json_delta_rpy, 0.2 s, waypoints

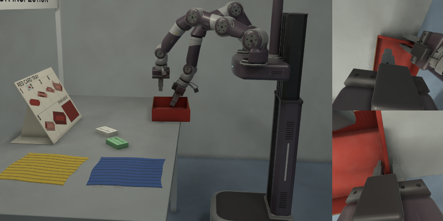R 473 -127 30, 43 -7 -90, 12 -98 14, 28. L 538 -77 124, 4 -28 -96, -99 -13 -1, 0. Base. Camera 266 2084 580, 11 -96 -26, -99 -11 1

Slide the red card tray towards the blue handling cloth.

{"right": {"position": {"x": -0.3, "y": -0.8, "z": -1.1}, "rotation": {"roll": 0.0, "pitch": -0.1, "yaw": 0.0}}, "left": {"position": {"x": -0.2, "y": 0.6, "z": -0.5}, "rotation": {"roll": 0.1, "pitch": 0.1, "yaw": 0.0}}, "base": {"forward": -0.7, "left": 0.0, "turn_left": 0.0}}
